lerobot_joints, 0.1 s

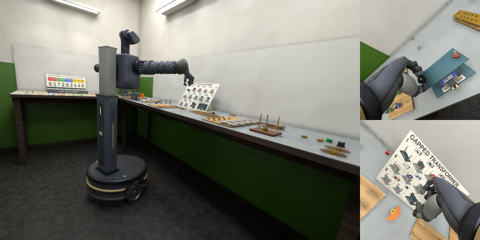R joints 90 89 -74 124 73 -75 44, 456 -395 1038, 0 0 -100, 99 -14 0, 14, tips 18 26 106, 17 67 108, 7 43 74, -10 40 66, -22 39 59. L joints 92 84 -98 95 94 -47 -7, 529 470 929, 0 0 -100, -96 28 0, 27, tips 14 -26 124, 24 -67 125, 6 -67 125, -10 -41 61, -22 -41 54. Torso joints 656. Base. Camera -882 -1252 1025, 81 55 -19, 57 -81 8
{"right_j1.pos": 89.9, "right_j2.pos": 89.3, "right_j3.pos": -74.4, "right_j4.pos": 123.9, "right_j5.pos": 73.4, "right_j6.pos": -75.5, "right_j7.pos": 43.7, "right_grip.pos": 15, "right_thumb_x.pos": 17.8, "right_thumb_y.pos": 26.3, "right_thumb_z.pos": 106.4, "right_index_x.pos": 17.2, "right_index_y.pos": 67.2, "right_index_z.pos": 107.8, "right_middle_x.pos": 6.5, "right_middle_y.pos": 43.3, "right_middle_z.pos": 74.4, "right_ring_x.pos": -9.8, "right_ring_y.pos": 40.1, "right_ring_z.pos": 65.9, "right_little_x.pos": -21.6, "right_little_y.pos": 38.8, "right_little_z.pos": 59.1, "left_j1.pos": 92.3, "left_j2.pos": 83.8, "left_j3.pos": -98.1, "left_j4.pos": 94.7, "left_j5.pos": 93.6, "left_j6.pos": -47.2, "left_j7.pos": -6.8, "left_grip.pos": 28, "left_thumb_x.pos": 14.3, "left_thumb_y.pos": -25.6, "left_thumb_z.pos": 124.0, "left_index_x.pos": 23.6, "left_index_y.pos": -67.1, "left_index_z.pos": 124.9, "left_middle_x.pos": 5.8, "left_middle_y.pos": -67.5, "left_middle_z.pos": 125.1, "left_ring_x.pos": -9.7, "left_ring_y.pos": -40.5, "left_ring_z.pos": 60.7, "left_little_x.pos": -21.7, "left_little_y.pos": -40.6, "left_little_z.pos": 54.0, "t1.pos": 655.6, "forward.pos": 0.0, "left.pos": 0.0, "turn_left.pos": 0.0}

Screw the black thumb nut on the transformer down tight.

{"right_j1.pos": 89.9, "right_j2.pos": 89.3, "right_j3.pos": -74.4, "right_j4.pos": 123.9, "right_j5.pos": 73.4, "right_j6.pos": -75.4, "right_j7.pos": 43.7, "right_grip.pos": 14, "right_thumb_x.pos": 17.8, "right_thumb_y.pos": 26.3, "right_thumb_z.pos": 106.4, "right_index_x.pos": 17.8, "right_index_y.pos": 66.2, "right_index_z.pos": 107.8, "right_middle_x.pos": 6.5, "right_middle_y.pos": 43.4, "right_middle_z.pos": 74.5, "right_ring_x.pos": -9.9, "right_ring_y.pos": 40.1, "right_ring_z.pos": 65.5, "right_little_x.pos": -20.9, "right_little_y.pos": 38.9, "right_little_z.pos": 59.1, "left_j1.pos": 92.1, "left_j2.pos": 84.3, "left_j3.pos": -98.0, "left_j4.pos": 101.5, "left_j5.pos": 73.0, "left_j6.pos": -49.5, "left_j7.pos": 26.9, "left_grip.pos": 28, "left_thumb_x.pos": 14.6, "left_thumb_y.pos": -26.1, "left_thumb_z.pos": 124.0, "left_index_x.pos": 23.8, "left_index_y.pos": -67.4, "left_index_z.pos": 124.9, "left_middle_x.pos": 5.8, "left_middle_y.pos": -68.5, "left_middle_z.pos": 125.0, "left_ring_x.pos": -9.8, "left_ring_y.pos": -41.0, "left_ring_z.pos": 62.0, "left_little_x.pos": -20.7, "left_little_y.pos": -38.6, "left_little_z.pos": 57.0, "t1.pos": 655.6, "forward.pos": -0.1, "left.pos": 0.0, "turn_left.pos": 0.0}
